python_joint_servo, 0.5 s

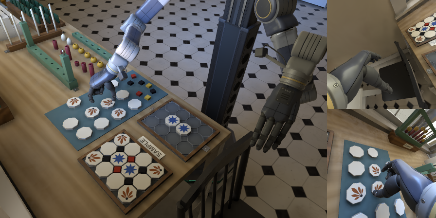R joints 24 46 -68 81 6 -90 76, 570 -148 57, 0 1 -100, 82 -57 0, 44, tips 15 6 125, 15 88 125, 6 43 74, -10 40 66, -21 39 59. L joints 73 45 -39 112 42 -104 3, 422 420 231, 0 0 -100, -98 -19 0, 96, tips 15 12 123, 21 -106 124, 4 -106 125, -13 -107 122, -28 -104 102. Torso joints 603. Base. Camera 952 539 741, -53 -49 -69, -71 71 4
right.servo_j([0.420, 0.797, -1.191, 1.415, 0.110, -1.571, 1.324])
right.gripper.move(0.044)
right.move_thumb(0.015, 0.006, 0.125)
right.move_index(0.015, 0.088, 0.125)
right.move_middle(0.006, 0.043, 0.074)
right.move_ring(-0.010, 0.040, 0.066)
right.move_little(-0.021, 0.039, 0.059)
left.servo_j([1.280, 0.792, -0.680, 1.952, 0.729, -1.813, 0.060])
left.gripper.move(0.096)
left.move_thumb(0.015, 0.012, 0.123)
left.move_index(0.021, -0.106, 0.124)
left.move_middle(0.004, -0.106, 0.125)
left.move_ring(-0.013, -0.107, 0.122)
left.move_little(-0.028, -0.104, 0.102)
torso.move(0.603)
base.move(0.000, 0.000, 0.000)

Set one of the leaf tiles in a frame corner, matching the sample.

right.servo_j([0.434, 0.910, -1.078, 1.109, 0.147, -1.456, 1.316])
right.gripper.move(0.045)
right.move_index(0.015, 0.087, 0.125)
right.move_middle(0.006, 0.043, 0.073)
left.servo_j([1.281, 0.791, -0.680, 1.953, 0.729, -1.813, 0.059])
